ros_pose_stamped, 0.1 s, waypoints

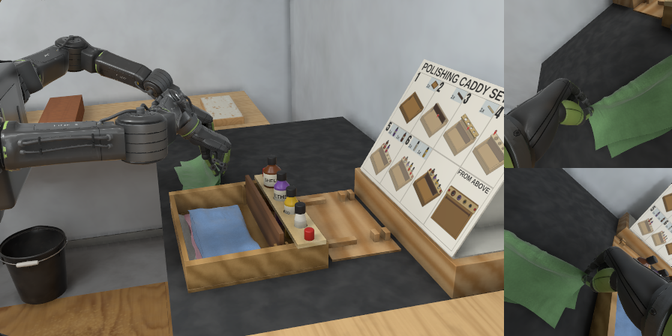R 531 118 63, 0 5 -100, 100 1 0, 0, tips 16 47 123, 16 61 125, 6 45 63, -10 43 56, -22 42 51. L 522 329 62, 0 -6 -100, -100 -3 0, 0, tips 16 -47 122, 16 -62 124, 7 -45 63, -10 -43 56, -22 -42 51. Base. Camera 371 -1125 591, 19 90 -39, 97 -22 -5
right_pose: {position: {x: 0.5305, y: 0.1177, z: 0.0629}, orientation: {x: -0.702, y: -0.711, z: -0.017, w: 0.021}}
right_gripper: {position: 0.0000}
right_thumb: {thumb_x: 0.0159, thumb_y: 0.0468, thumb_z: 0.1232}
right_index: {index_x: 0.0159, index_y: 0.0609, index_z: 0.1254}
right_middle: {middle_x: 0.0062, middle_y: 0.0445, middle_z: 0.0629}
right_ring: {ring_x: -0.0101, ring_y: 0.0427, ring_z: 0.0559}
right_little: {little_x: -0.0219, little_y: 0.0416, little_z: 0.0509}
left_pose: {position: {x: 0.5217, y: 0.3289, z: 0.0618}, orientation: {x: 0.719, y: -0.694, z: 0.021, w: 0.019}}
left_gripper: {position: 0.0000}
left_thumb: {thumb_x: 0.0157, thumb_y: -0.0474, thumb_z: 0.1222}
left_index: {index_x: 0.0157, index_y: -0.0616, index_z: 0.1244}
left_middle: {middle_x: 0.0069, middle_y: -0.0447, middle_z: 0.0631}
left_ring: {ring_x: -0.0097, ring_y: -0.0426, ring_z: 0.0560}
left_little: {little_x: -0.0218, little_y: -0.0418, little_z: 0.0507}
base: {forward: 0.0000, left: 0.0000, turn_left: 0.000}

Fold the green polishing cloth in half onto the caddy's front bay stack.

right_pose: {position: {x: 0.5438, y: 0.1173, z: 0.0505}, orientation: {x: -0.702, y: -0.712, z: -0.021, w: 0.020}}
right_gripper: {position: 0.0008}
right_thumb: {thumb_x: 0.0177, thumb_y: 0.0626, thumb_z: 0.1162}
right_index: {index_x: 0.0183, index_y: 0.0415, index_z: 0.1185}
right_middle: {middle_x: 0.0061, middle_y: 0.0446, middle_z: 0.0638}
right_ring: {ring_x: -0.0096, ring_y: 0.0414, ring_z: 0.0567}
right_little: {little_x: -0.0212, little_y: 0.0407, little_z: 0.0524}
left_pose: {position: {x: 0.5351, y: 0.3291, z: 0.0495}, orientation: {x: 0.719, y: -0.694, z: 0.023, w: 0.019}}
left_thumb: {thumb_x: 0.0156, thumb_y: -0.0525, thumb_z: 0.1203}
left_index: {index_x: 0.0167, index_y: -0.0552, index_z: 0.1224}
left_middle: {middle_x: 0.0069, middle_y: -0.0448, middle_z: 0.0631}
left_ring: {ring_x: -0.0098, ring_y: -0.0428, ring_z: 0.0560}
left_little: {little_x: -0.0215, little_y: -0.0419, little_z: 0.0506}
base: {forward: -0.0003, left: -0.0006, turn_left: 0.000}
